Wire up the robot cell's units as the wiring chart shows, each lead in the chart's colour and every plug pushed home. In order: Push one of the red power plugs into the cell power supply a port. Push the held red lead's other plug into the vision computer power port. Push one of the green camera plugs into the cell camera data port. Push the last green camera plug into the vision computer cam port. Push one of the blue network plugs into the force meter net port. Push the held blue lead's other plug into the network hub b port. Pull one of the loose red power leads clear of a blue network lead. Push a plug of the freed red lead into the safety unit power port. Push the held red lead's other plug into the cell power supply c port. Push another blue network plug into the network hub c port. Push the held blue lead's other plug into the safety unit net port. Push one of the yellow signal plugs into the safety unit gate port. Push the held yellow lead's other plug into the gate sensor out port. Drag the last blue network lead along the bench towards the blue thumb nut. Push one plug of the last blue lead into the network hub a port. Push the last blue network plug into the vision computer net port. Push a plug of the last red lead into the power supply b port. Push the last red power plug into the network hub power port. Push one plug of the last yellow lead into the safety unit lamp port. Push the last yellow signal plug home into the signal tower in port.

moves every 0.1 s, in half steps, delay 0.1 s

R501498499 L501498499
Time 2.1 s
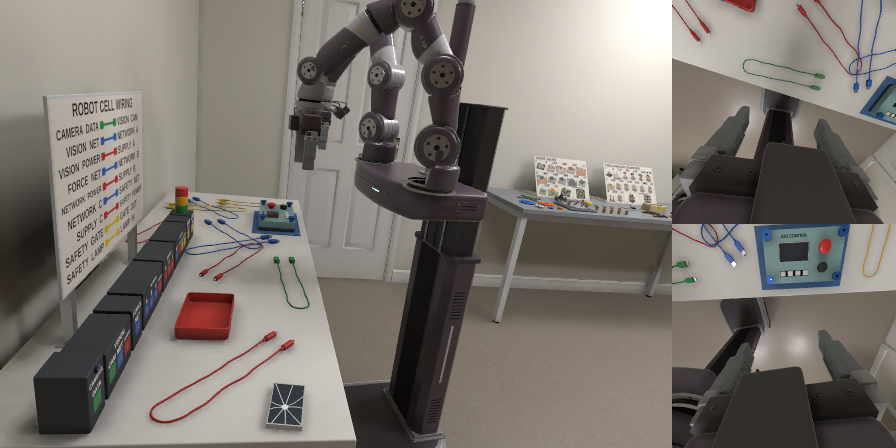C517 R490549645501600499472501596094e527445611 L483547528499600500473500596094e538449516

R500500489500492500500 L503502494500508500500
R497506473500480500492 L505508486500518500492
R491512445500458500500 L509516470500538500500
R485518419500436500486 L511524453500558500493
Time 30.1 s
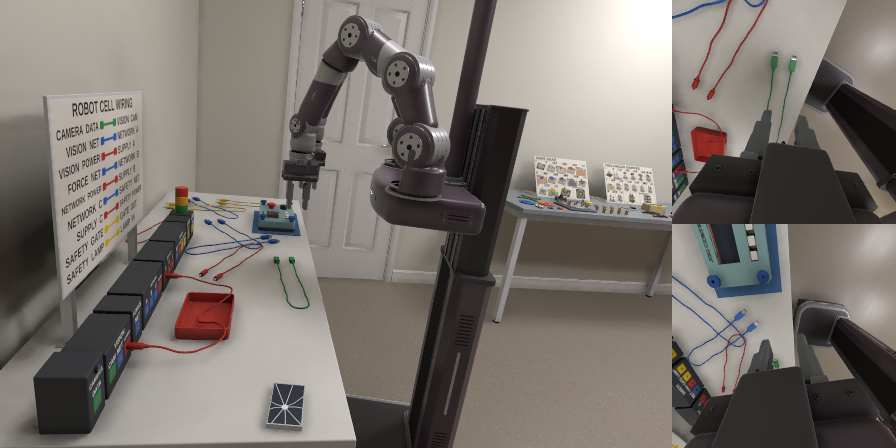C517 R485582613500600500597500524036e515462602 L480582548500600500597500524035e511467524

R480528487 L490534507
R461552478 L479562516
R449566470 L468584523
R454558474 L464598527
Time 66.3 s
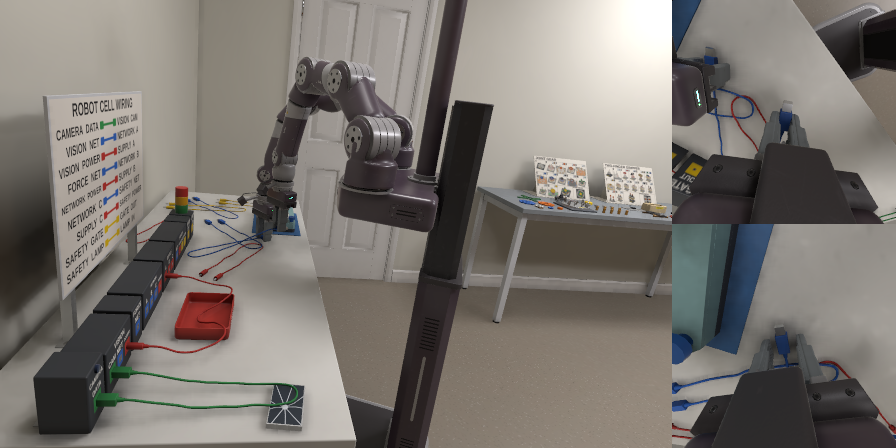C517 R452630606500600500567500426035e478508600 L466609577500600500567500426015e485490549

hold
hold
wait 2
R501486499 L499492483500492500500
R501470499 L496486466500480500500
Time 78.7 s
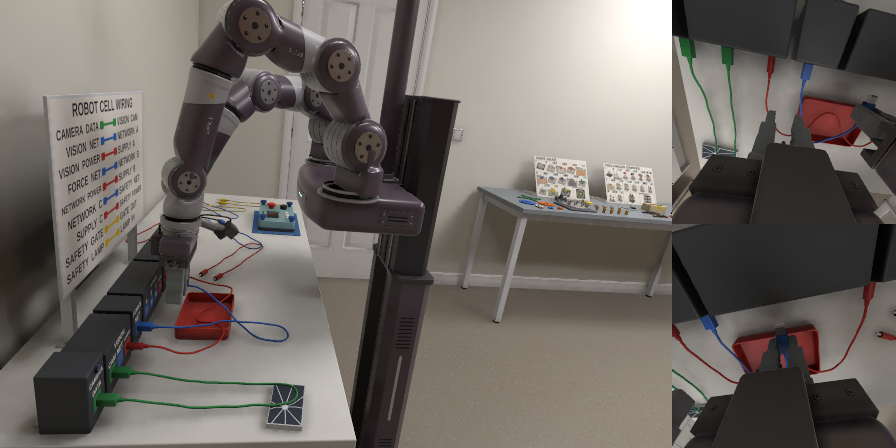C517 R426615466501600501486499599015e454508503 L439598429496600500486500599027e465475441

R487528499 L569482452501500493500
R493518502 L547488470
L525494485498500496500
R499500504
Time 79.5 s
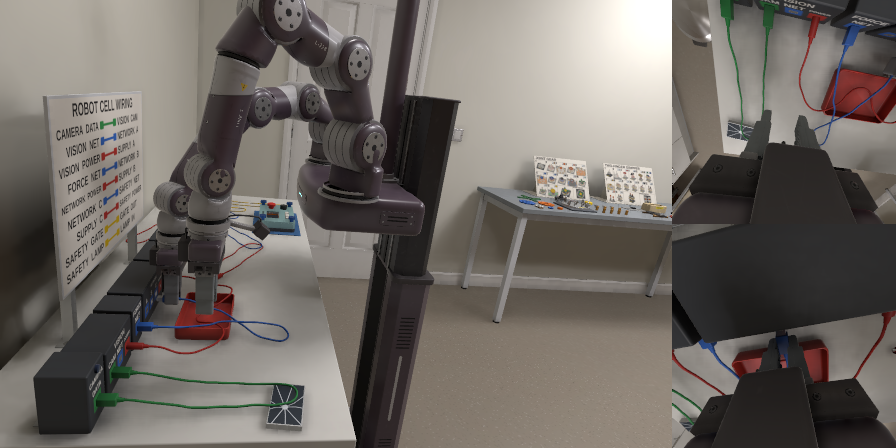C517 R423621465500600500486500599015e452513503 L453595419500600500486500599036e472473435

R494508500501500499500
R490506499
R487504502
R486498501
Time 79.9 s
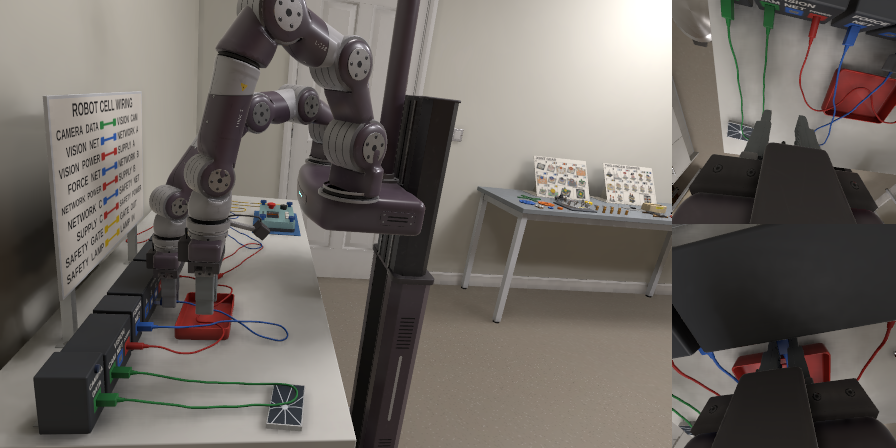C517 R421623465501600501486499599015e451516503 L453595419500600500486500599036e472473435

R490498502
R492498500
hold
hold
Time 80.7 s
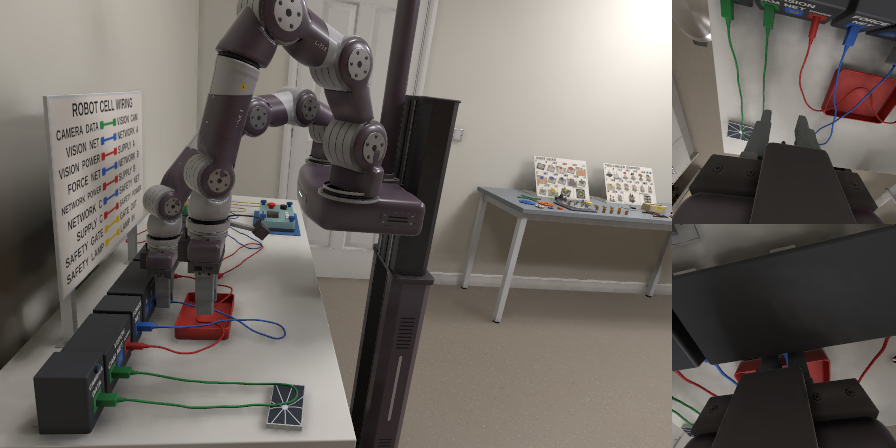C517 R419623465502600501486499599015e450518504 L453595419500600500486500599036e471473435

R479500500
R477500498
R482500499
R486500501
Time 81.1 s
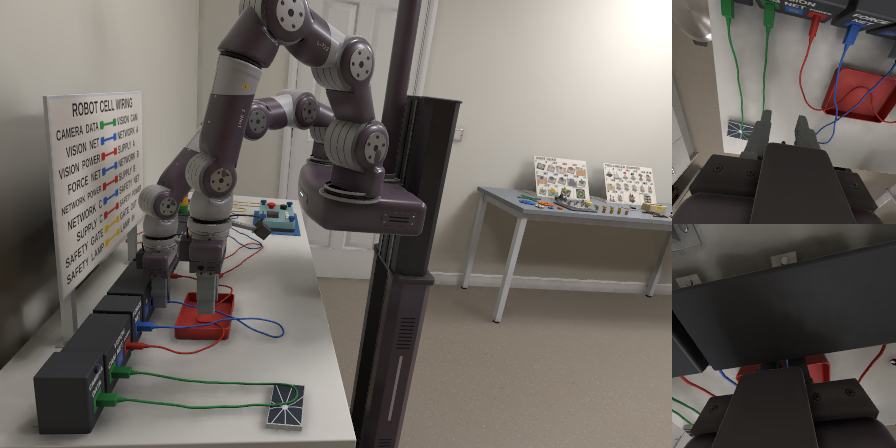C517 R417623464502600501486499599015e449520504 L453595419500600500486500599036e471473435

R492500500
R499500501
R504498501499500501500
R506498503
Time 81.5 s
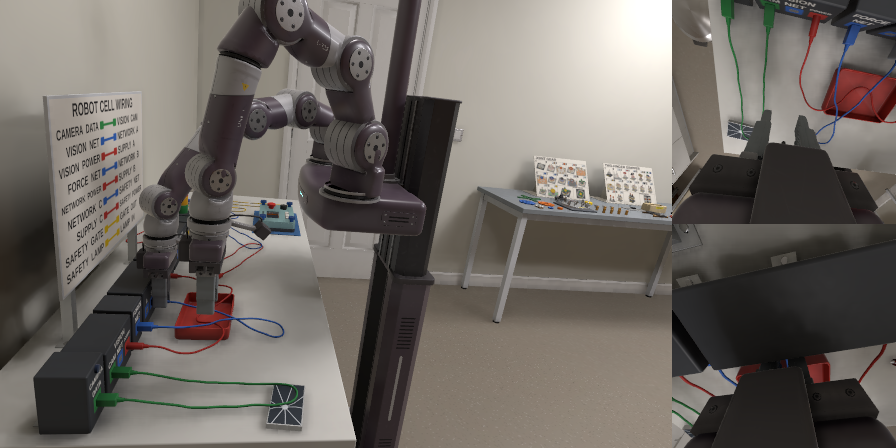C517 R417623464501600501486499599015e449518504 L453595419500600500486500599036e471473435

hold
hold
R503498503
R500498503500500500510
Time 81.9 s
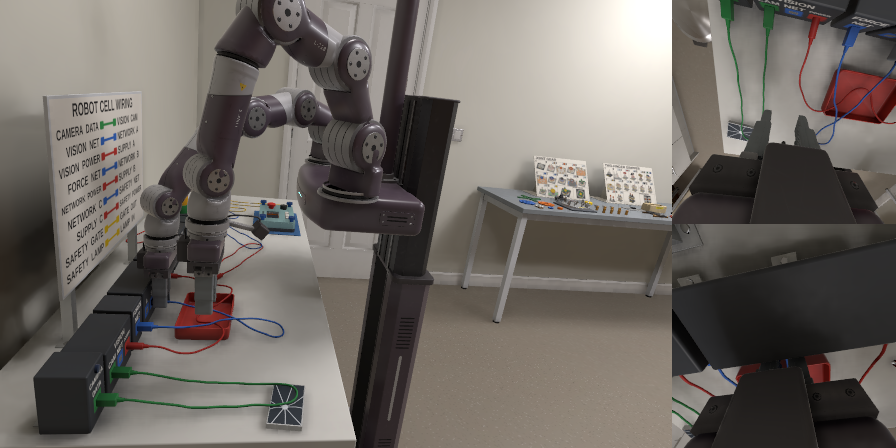C517 R417623464501600501486499599015e449518504 L453595419500600500486500599036e471473435

hold
hold
R501498501
R501496501 L502498504
R501486501 L499494516500496500500
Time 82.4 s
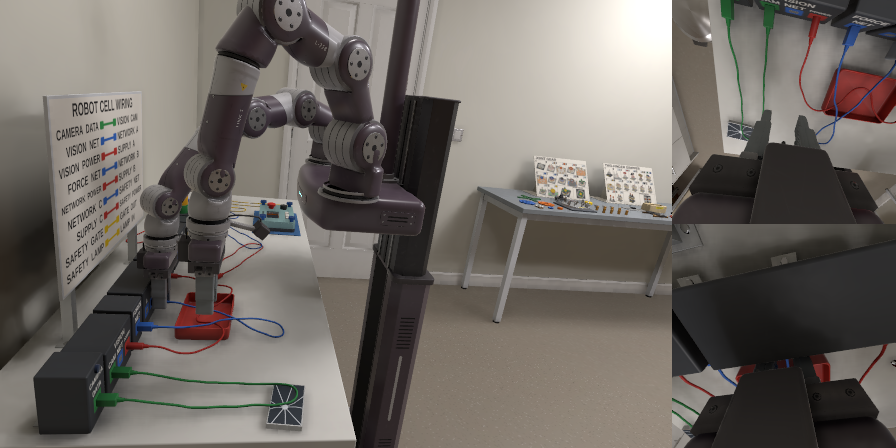C517 R417623464501600501486499599025e449518504 L453595419500600500486500599036e472473435

R502472504500498500500 L496490534500492500497
R503454511500492500500 L493484561500488500500
R507440522500484500500 L488480584500484500500
R511438548500464500500 L486476598500480500500
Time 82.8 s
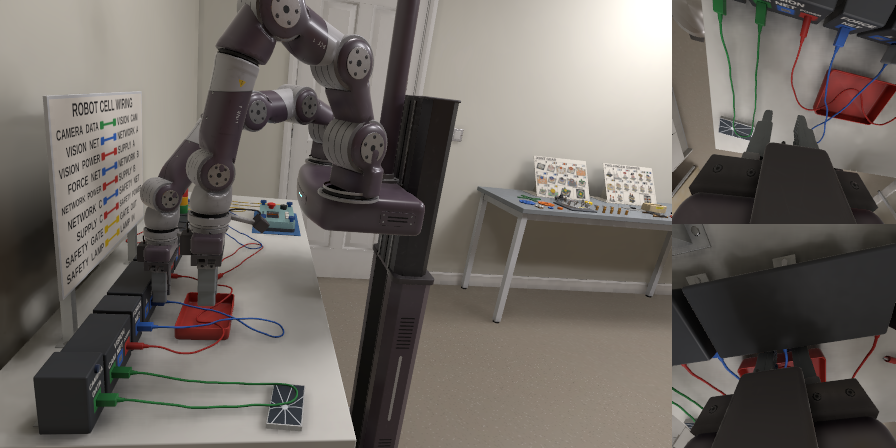C517 R417616465501600500482500598025e450509506 L451593428500600500479500598033e470469444

R514446570500444500503 L485476605500478500497
R520454591503426500500 L485476608501478501500
R521458601503416500500 L485476608501478501500
R523460605503412500500 L485474608503478500500
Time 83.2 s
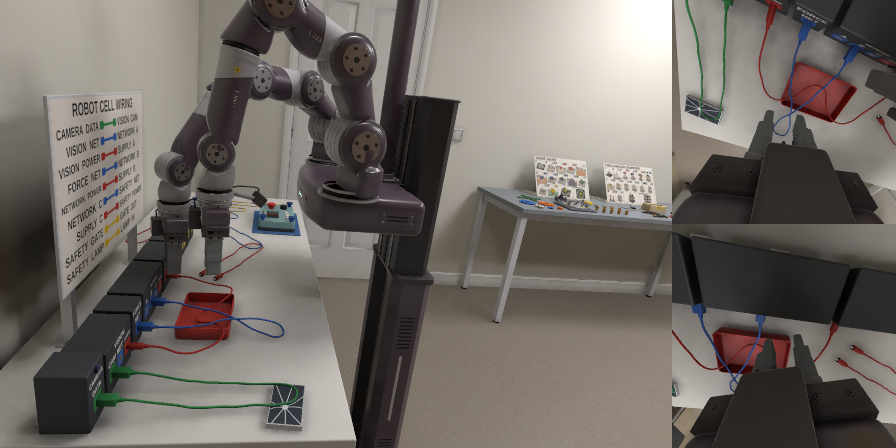C517 R420605481500600500440500580028e451491515 L447588451500600499464501593030e469464460

R523462608503412500503 L485474608503478500497
R523462608503412500500 L485476603503480500500
R523462608503412500500 L487480594503482500500
R523462608503412500500 L490484570503486500500
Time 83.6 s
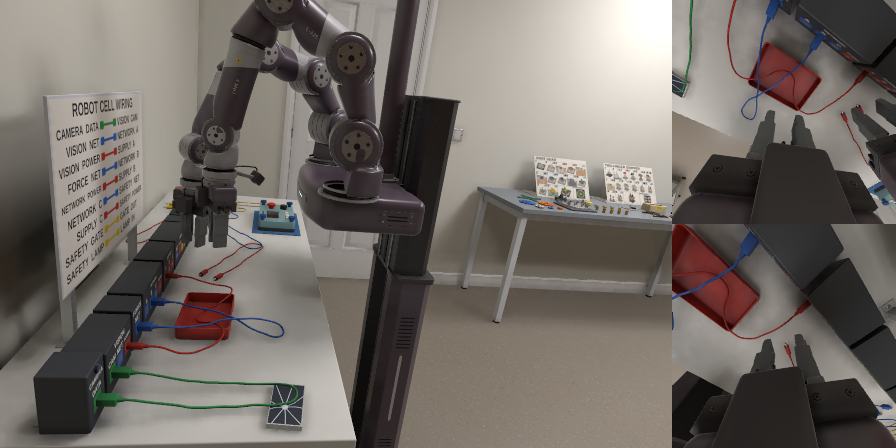C517 R425595507499600500402499519031e453477528 L443583475500600499448501585027e471462474

R523462608503412500503 L493488546503490500500
R524462607503412500500 L498494523
R523462605503414500500 L500498508
R523464602503416500500 L501498501501500501500
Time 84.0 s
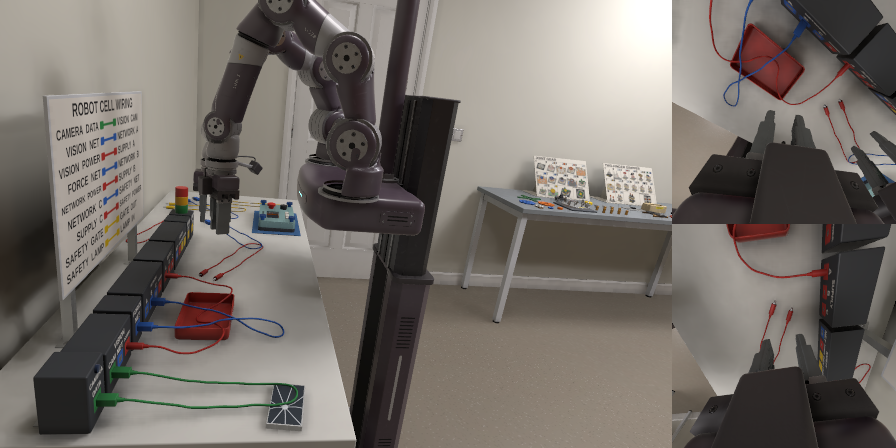C517 R429588527499600499407499463034e456466543 L442581481501600499444501583027e471461477

R521466593503424500500
R517474570503444500500
R512484546503462500503
R507492522503480500500
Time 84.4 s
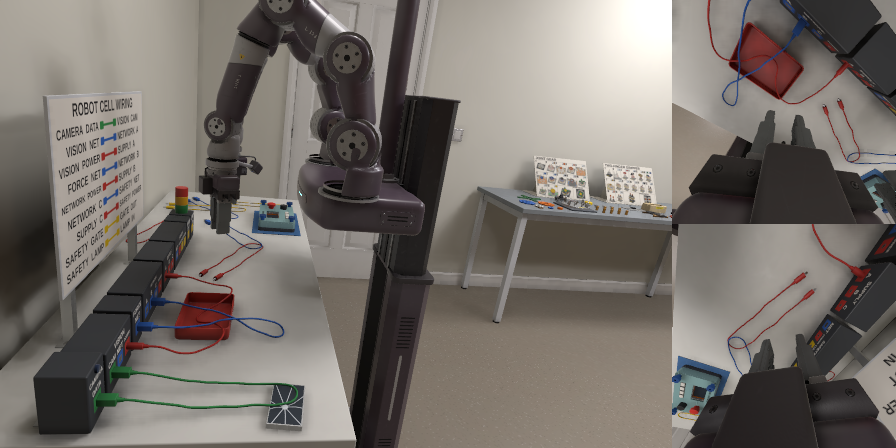C517 R433582544500600498435499424034e461461553 L442581481500600500444500583027e471461477

R502496507
hold
hold
hold
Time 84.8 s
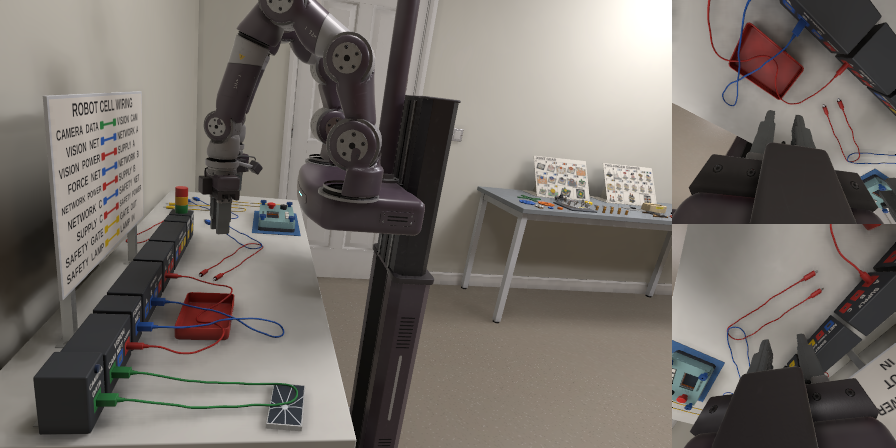C517 R433581545500600499440499420037e461461554 L442581481500600500444500583027e471461477

hold
hold
hold
R501498499 L503500497
hold
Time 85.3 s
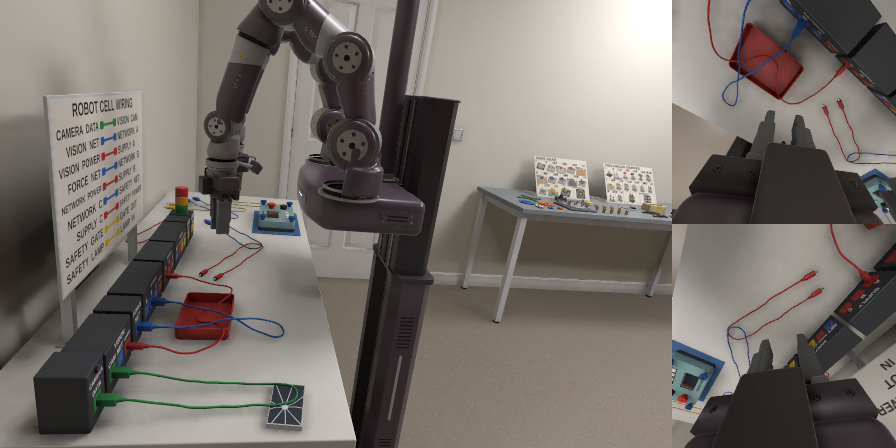C517 R433581545500600499440500420037e461461554 L442581481500600500444500583027e471461477

hold
hold
B499498499
B495491496
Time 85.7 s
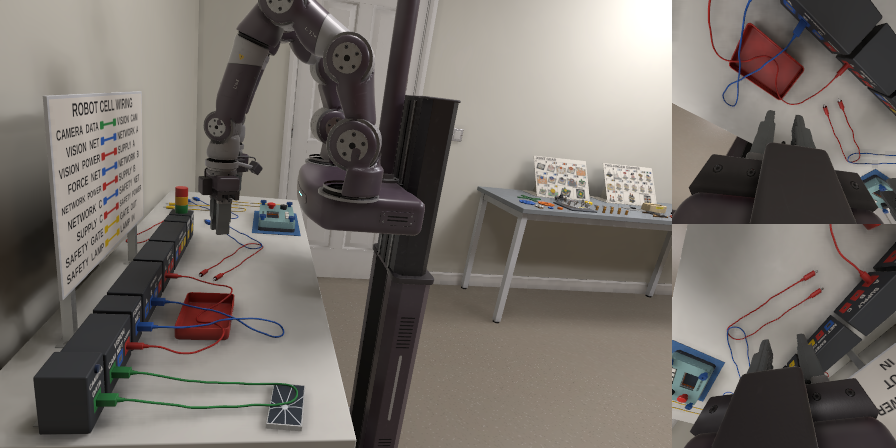C517 R433581546500600500440500420037e461461554 L442582481500600500444500583027e471461477

B490481492
B485471488
R505500510 B480462485
B476455482
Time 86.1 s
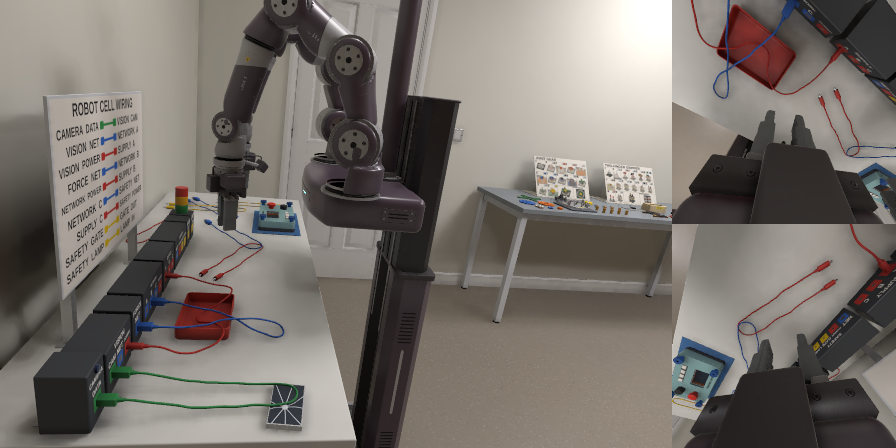C517 R439581561500600500437500422037e467460568 L446582496500600500447500585027e475461491

B473450479
B471446477
B470443476
B469441475
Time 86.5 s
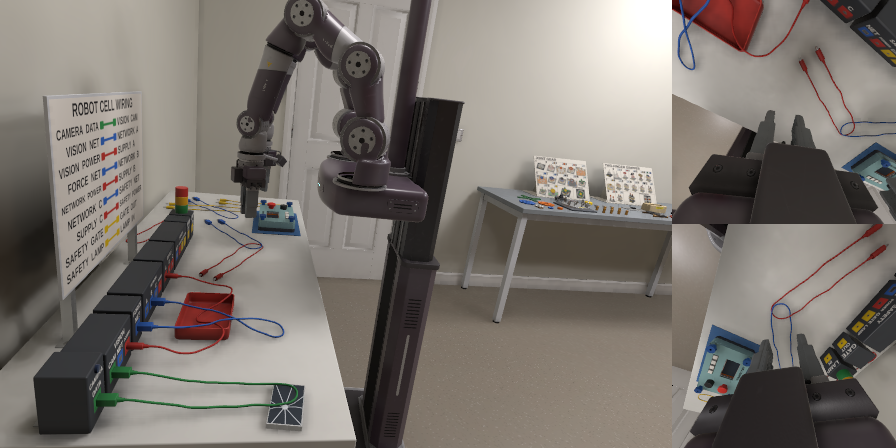C517 R451582591500600500432500427037e480461596 L453581526500600500453500588027e482461519

B469442475
B471446477
B473451479
B477457482
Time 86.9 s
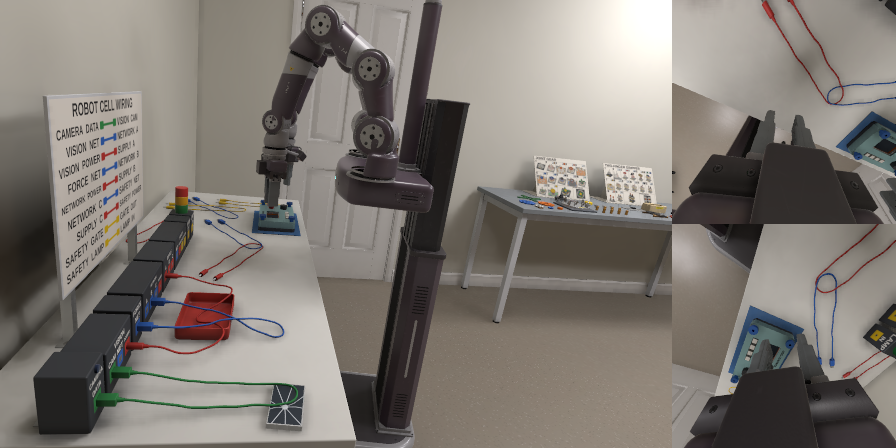C517 R466582622500600499427499432037e495461624 L464581557500600499459500591027e492461547

B481464485
B486473489
B491482493
B496492497
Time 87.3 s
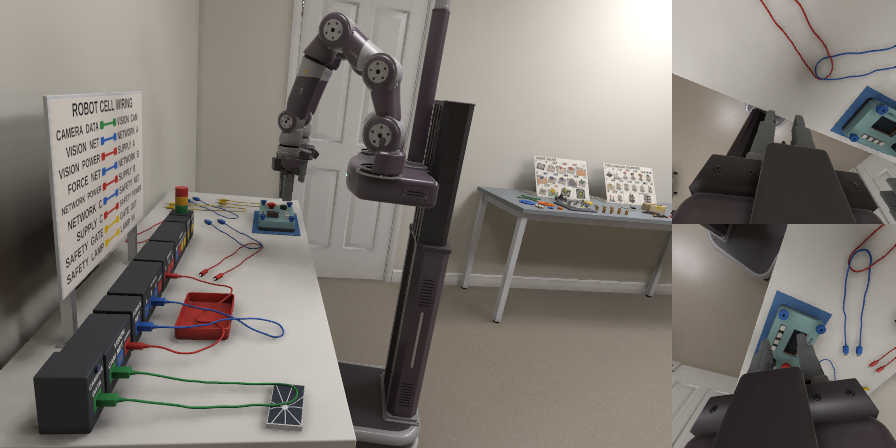C517 R475582636500600499425499434037e503461638 L470581571500600500463500593027e497461561

hold
hold
hold
hold
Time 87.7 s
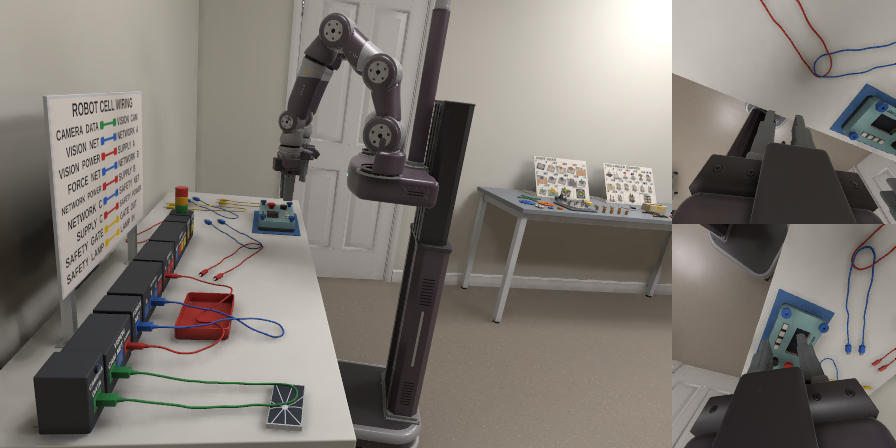C517 R474582636500600500425500434037e503461639 L470582571500600500463500593027e498461561

hold
hold
hold
hold
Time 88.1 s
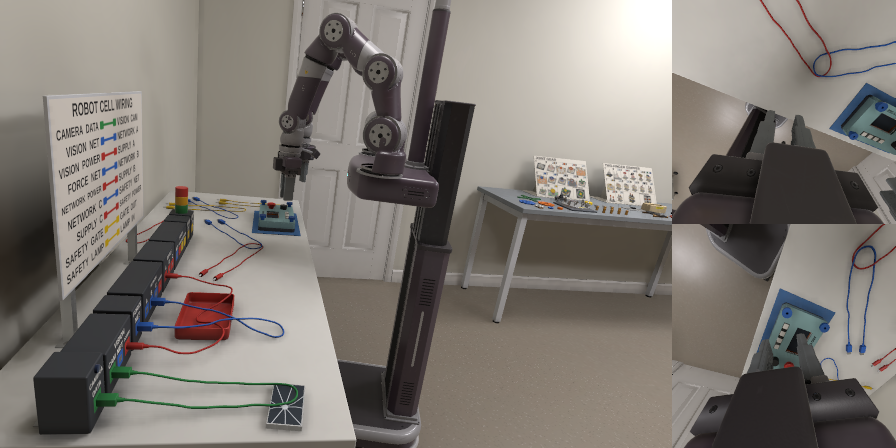C517 R475582636500600499425500434037e503461639 L470581571500600500463500593027e498461561

R490506496 L492510506
R474518493 L481524518
R450534489 L464542530
R430546485500498500500 L448558539
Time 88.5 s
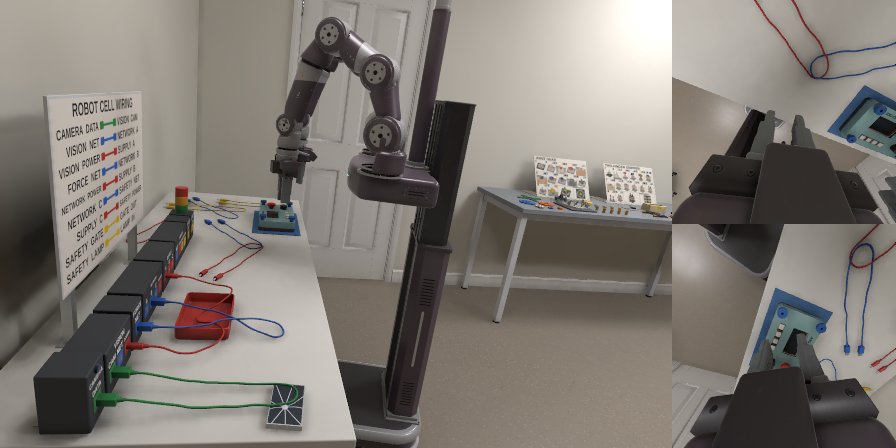C517 R469586635500600500425500434037e497465637 L466587575500600500463500593027e492466565

R417554481 L438570547
R411558478 L436574550
R411558478500498503500 L438574549
R414556478 L445572545
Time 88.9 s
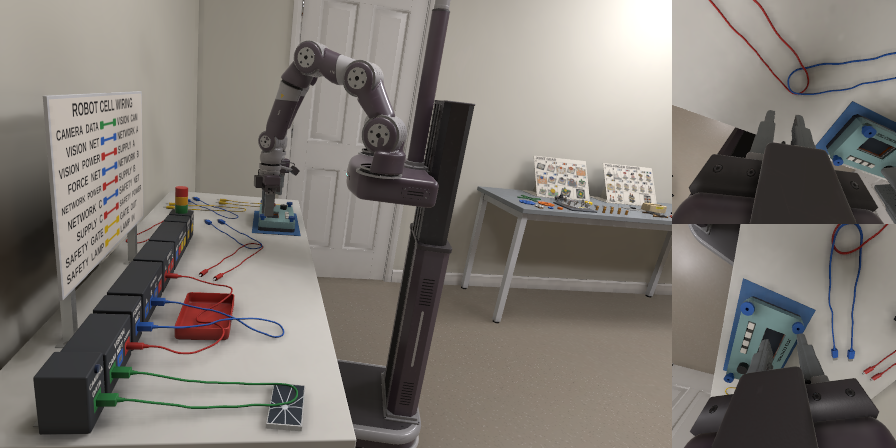C517 R450599630501600500426501433037e483480634 L452603585501600499463501593027e479483573

R411556478500498503500 L459566533
R411558478 L475558521
R414556478500498503500 L488542510
R423550481 L497526503
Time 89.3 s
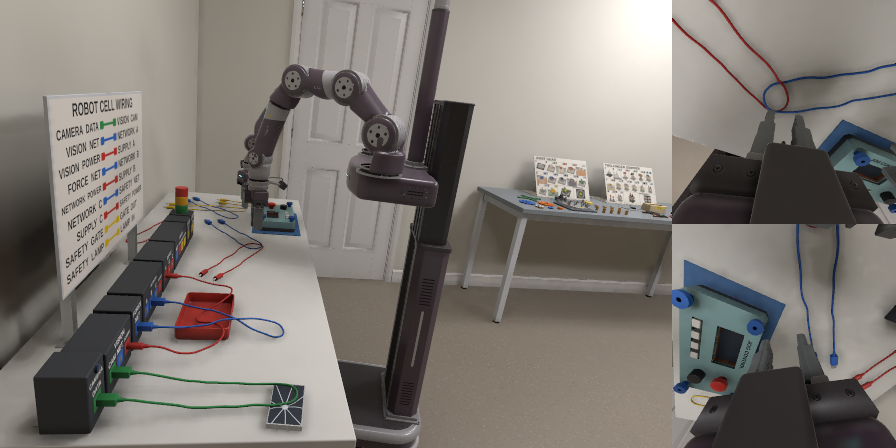C517 R430611626501600500427501432037e472498631 L445616590501600499463501593027e473496577

R443536485 L503512500
R466522490 L503502500
R483508495
hold
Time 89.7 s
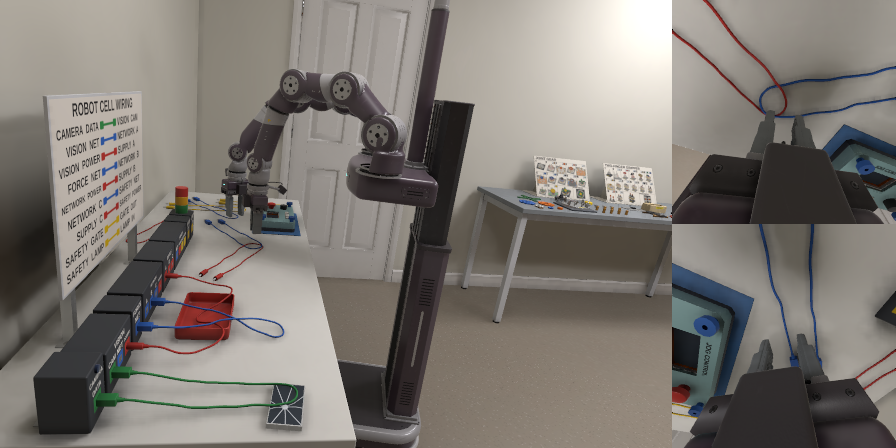C517 R421618624501600500427501432037e468509630 L445618591500600500463500593027e473498577

R500498500
hold
R501500499500500500493 L500500500500500500496
R501510499 L499510499
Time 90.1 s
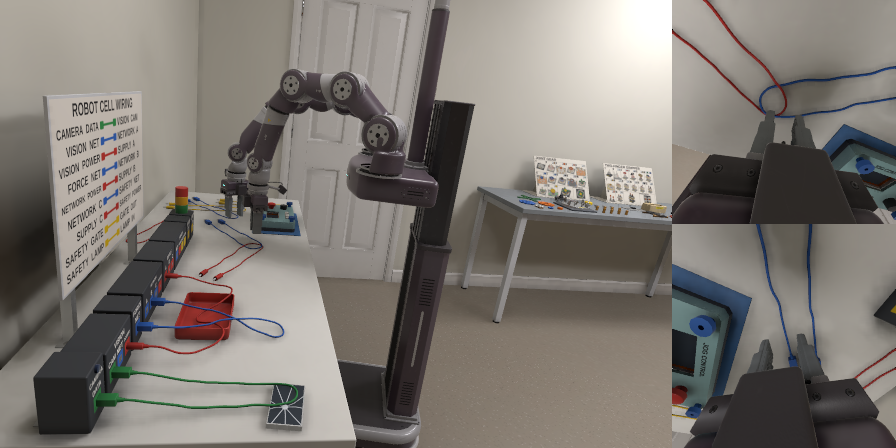C517 R421618624500600500427500432030e468509630 L445618591500600500463500593023e473498577

R501524499500500500493 L494524497500502500495
R501538501 L493534499
R500544500 L493538499501502501500
R503536500 L496534499
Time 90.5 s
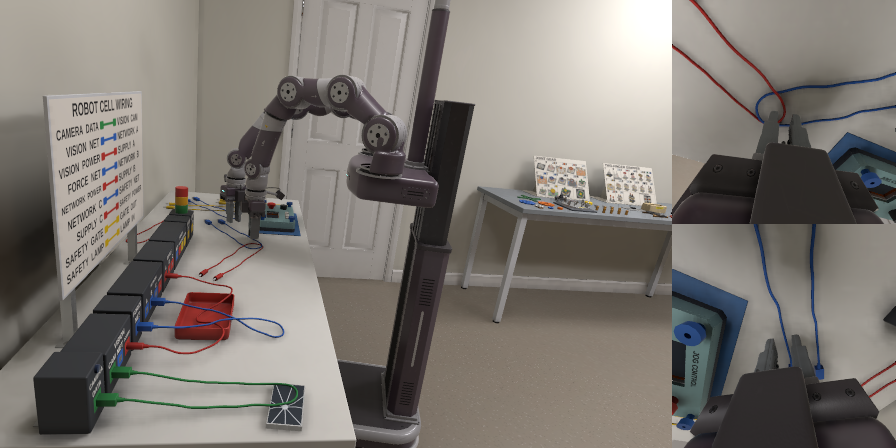C517 R421627624501600500427501432023e467516630 L443626590500600500464500593018e471504578

R503526500 L501526499
R503516500 L503516500
R503510500 L503510500
R501504499
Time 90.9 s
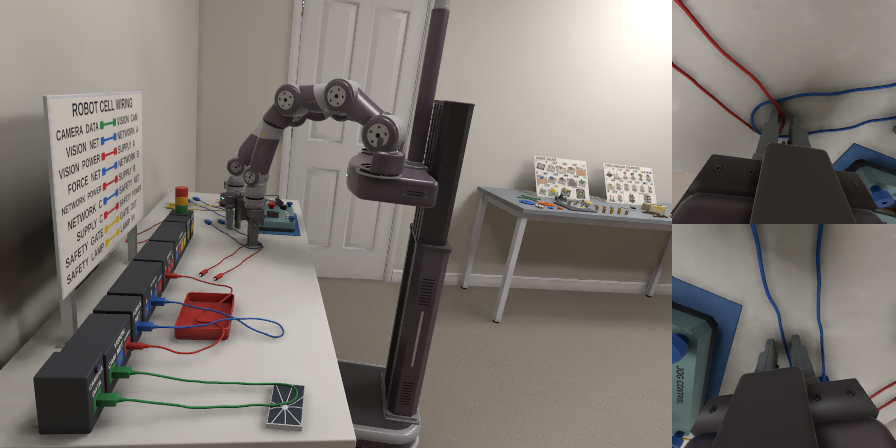C517 R421630624501600500427501432023e467520630 L443629590500600500464500593018e470509578

hold
L501498499
R503498500500500500477 L501498499500500500482
hold
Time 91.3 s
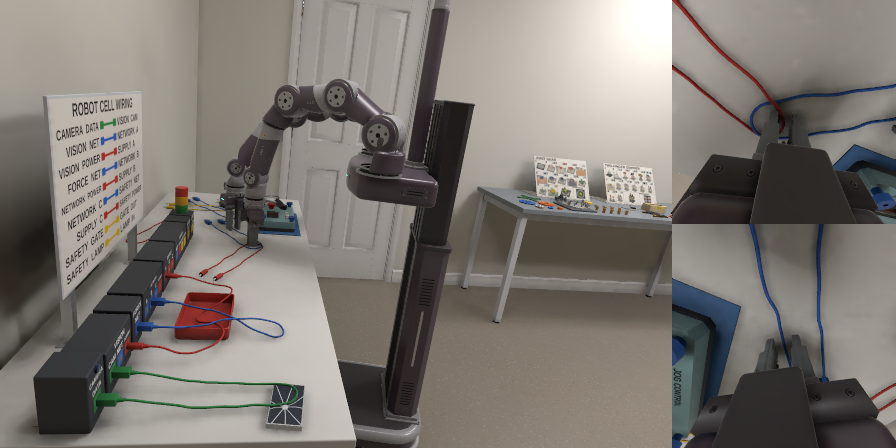C517 R421630624500600500427500432017e467520630 L443629590500600500464500593016e470509578

hold
hold
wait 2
L503496500
L503490500
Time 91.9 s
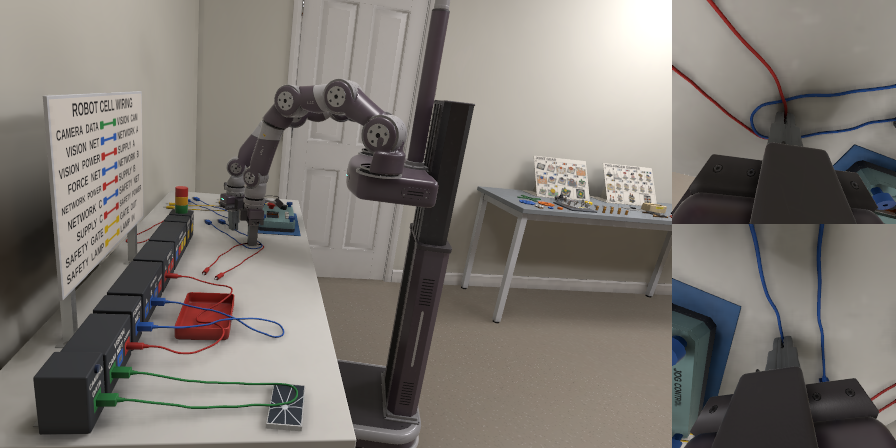C517 R421630624501600500427501432002e467520630 L443629590500600500464500593003e470508578

L503484500
L500478500
L501470499
L501460499
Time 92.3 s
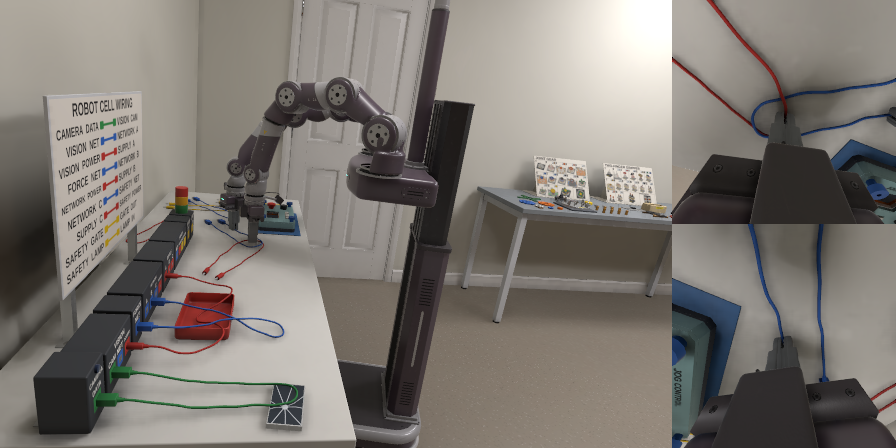C517 R421630624501600500427501432002e467520630 L443625590500600500464499593003e471504577

L503454500
L503448500
L503438500
L503430497
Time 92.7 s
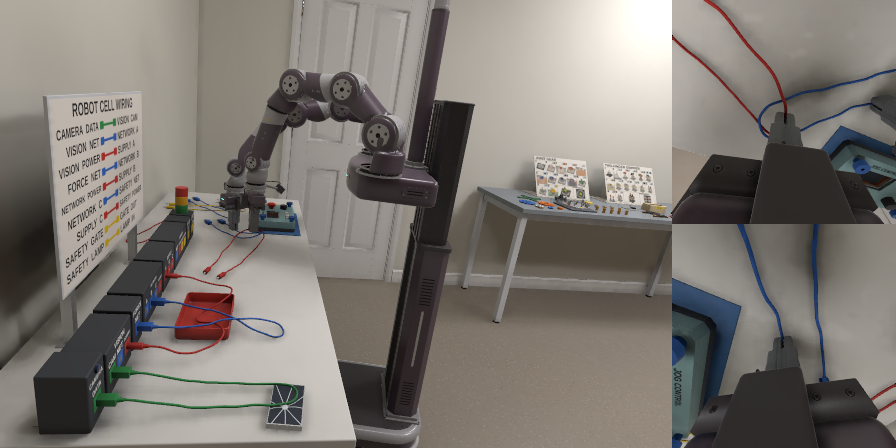C517 R421630624501600500427501432002e467520630 L443613590499600501464499593003e474494576

L503426497
L504422498
L504418498
L506416497
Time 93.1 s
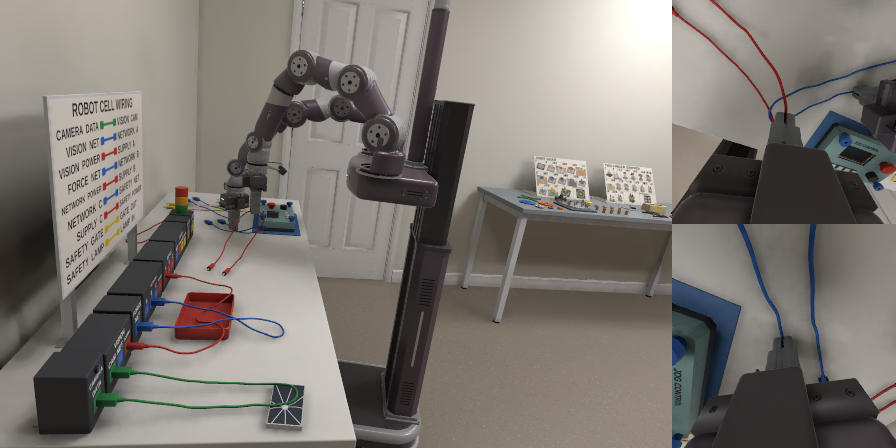C517 R421630624501600500427501432002e467520630 L444596590499600501464499593003e479481573

L504416496
L504416496
L504416496
L506416497
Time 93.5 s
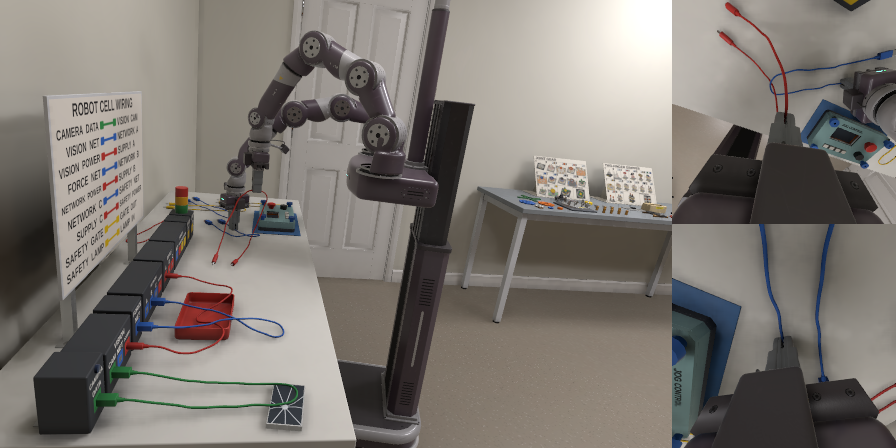C517 R421630624501600500427501432002e467520630 L445578589499600501464499593003e487469569

L506416497
L506418497
L504420501500500503500
L505426507503500508500
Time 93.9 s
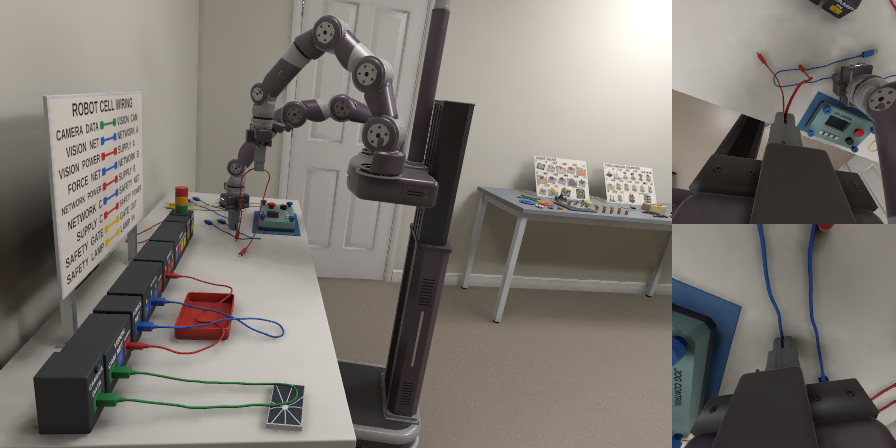C517 R421630624501600500427501432002e467520630 L445561589498600501464499593003e496460566

L505432515506500511500
L507440520506500511500
L508446527506500511500
L508452532507502510500
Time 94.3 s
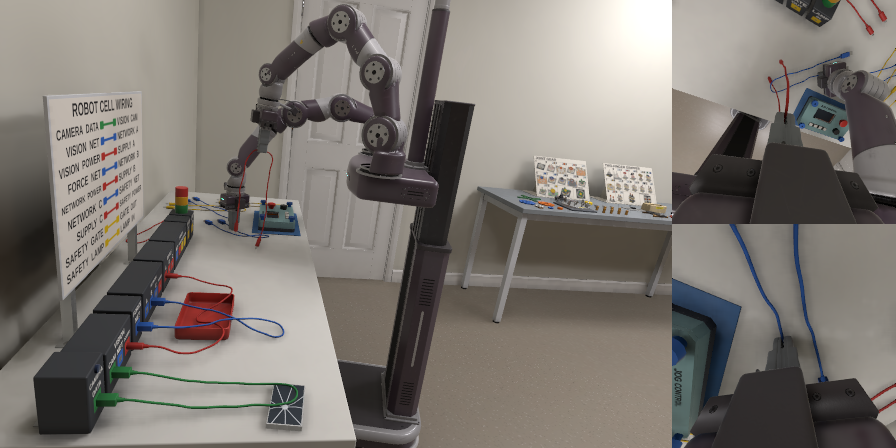C517 R421630624501600500427501432002e467520630 L446548593490599505465491593003e505454563

L509460535507502510500
L510466536506500508500
L510474539506500505500
L509480538506502503500
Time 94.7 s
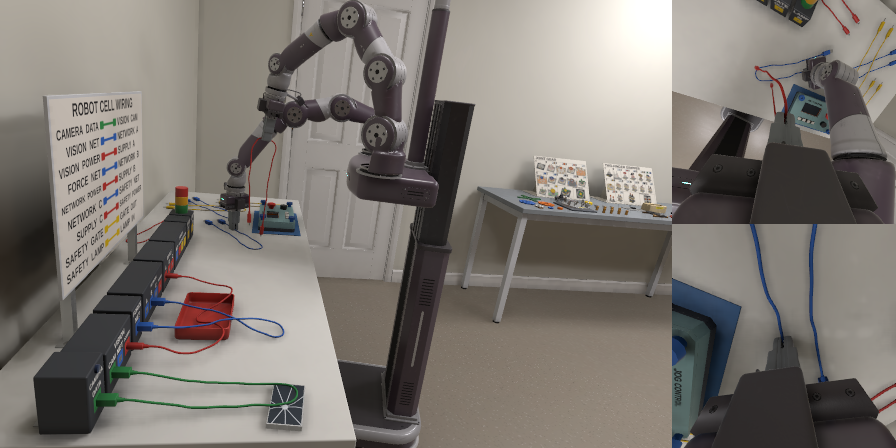C517 R421630624501600500427501432002e467521630 L448540601484598510466485593003e510452563

L509486535506502503500
L510490531
L508494521
L506496511501500501500
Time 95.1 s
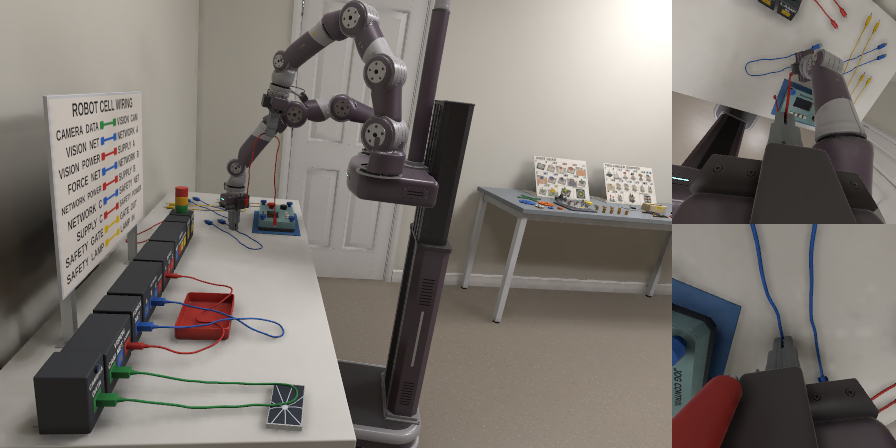C517 R421630624501600500427501432002e467520630 L449538607483598512467483593003e511452565

hold
hold
L501498499
hold
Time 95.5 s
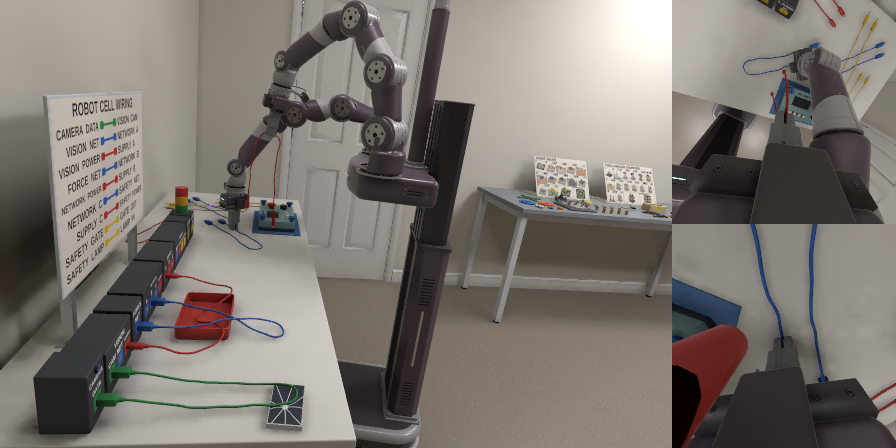C517 R421630624501600500427501432002e467520630 L450538608482598513467482593003e511451565

hold
hold
hold
hold
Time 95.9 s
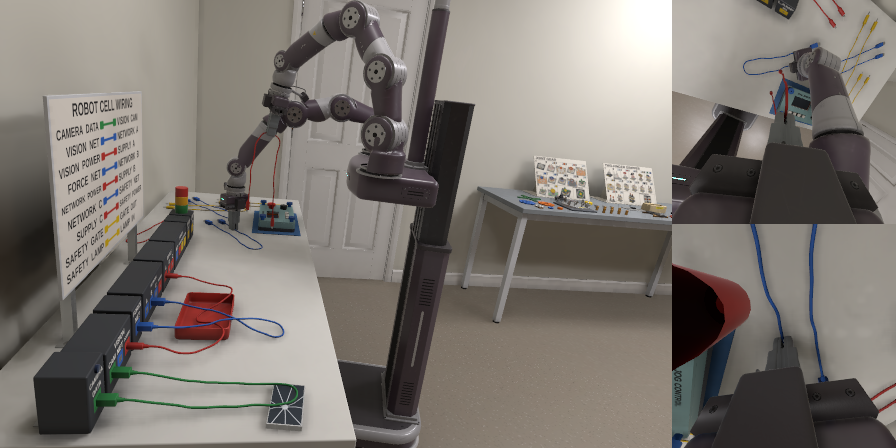C517 R421630624501600500427501432002e467520630 L450538608482598513467482593003e511451565

hold
hold
hold
hold
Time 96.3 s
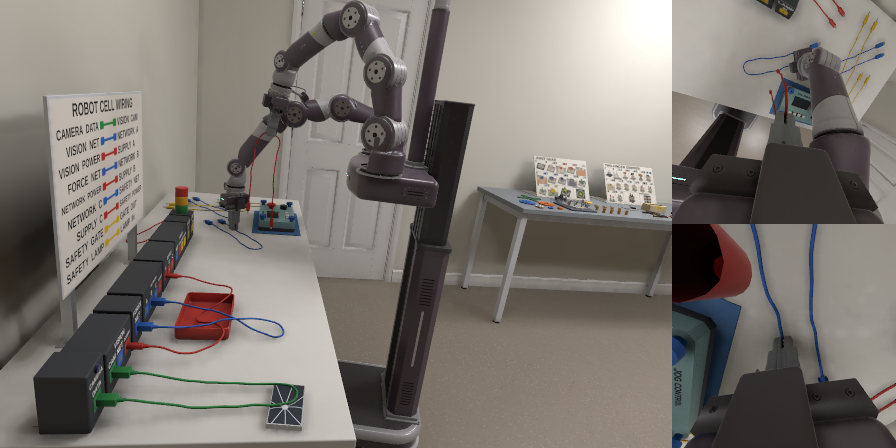C517 R421630624501600500427501432002e467520630 L450538608482598513467482593003e511451565

hold
hold
hold
hold
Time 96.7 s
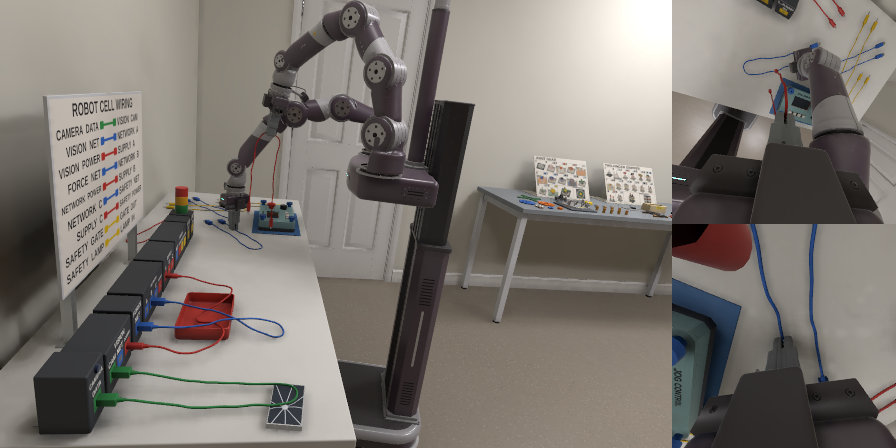C517 R421630624501600500427501432002e467520630 L450538608482598513467482593003e511451565

hold
R500498500500500500520
hold
hold
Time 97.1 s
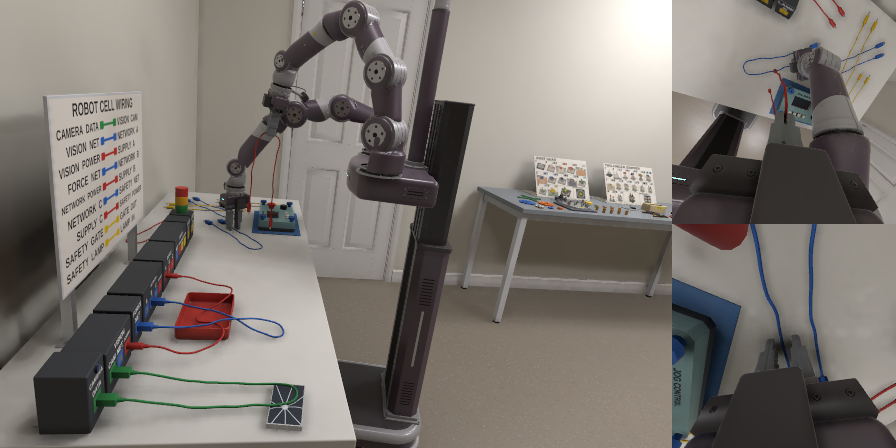C517 R421630624501600500427501432022e466521630 L450538608482598513467482593003e511451565

hold
hold
L503498494
L501498487499502501500
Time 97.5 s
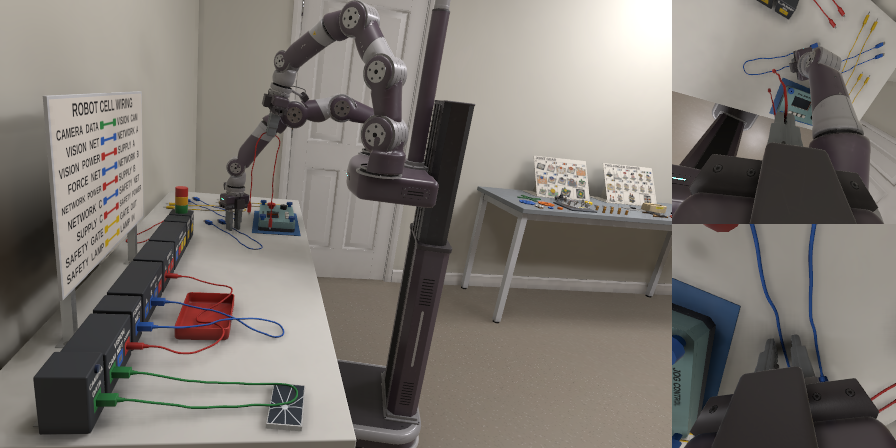C517 R421630624501600500427501432022e466521630 L450538607482598513467482593003e511451565

L498498479497504500500
L499500472497506500500
R503498500 L498500463496508502500
R503494500 L497500453494508500500
